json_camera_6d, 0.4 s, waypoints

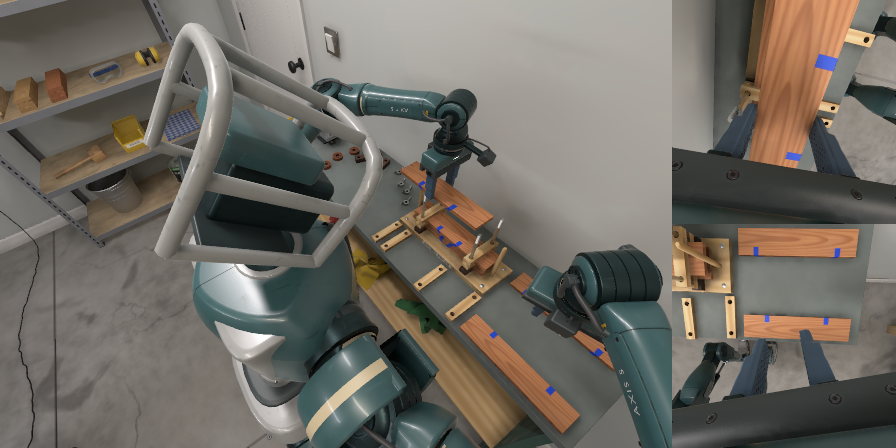R 359 155 516, 28 46 85, 73 47 -49, 34. L 254 -89 761, 10 63 77, -84 47 -28, 55. Base. Camera 750, -11 -64 -76
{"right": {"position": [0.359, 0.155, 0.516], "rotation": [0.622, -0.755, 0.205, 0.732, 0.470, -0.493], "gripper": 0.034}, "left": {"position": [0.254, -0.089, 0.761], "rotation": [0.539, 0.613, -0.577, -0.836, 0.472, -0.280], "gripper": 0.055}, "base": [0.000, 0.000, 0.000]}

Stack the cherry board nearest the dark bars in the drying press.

{"right": {"position": [0.359, 0.155, 0.516], "rotation": [0.622, -0.755, 0.205, 0.733, 0.470, -0.493], "gripper": 0.034}, "left": {"position": [0.298, -0.067, 0.744], "rotation": [0.539, 0.610, -0.581, -0.836, 0.474, -0.277], "gripper": 0.046}, "base": [0.000, 0.000, 0.000]}
